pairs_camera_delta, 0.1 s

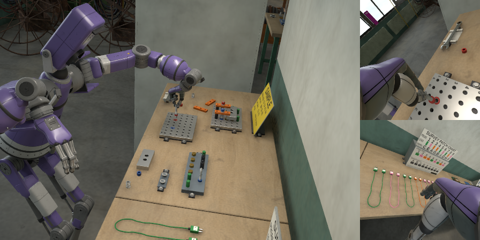R -351 115 1059, -7 87 48, 76 36 -55, 96, tips 15 -12 123, 21 106 124, 4 106 125, -13 107 122. L -19 -80 1884, -7 88 48, 77 35 -53, 0, tips 15 -38 124, 16 -57 125, 7 -45 63, -10 -43 55. Base. Camera 954, 7 -87 -48

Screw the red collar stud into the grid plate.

R: position x=+0 y=+0 z=+0 thumb thumb_x=+0 thumb_y=+0 thumb_z=+0 | L: position x=-2 y=+7 z=+9 rotation rx=+0.5 ry=-1.0 rz=-0.2 thumb thumb_x=+2 thumb_y=-15 thumb_z=-6 index index_x=+3 index_y=+14 index_z=-5 middle middle_x=+0 middle_y=+0 middle_z=+1 ring ring_x=+0 ring_y=+0 ring_z=+0
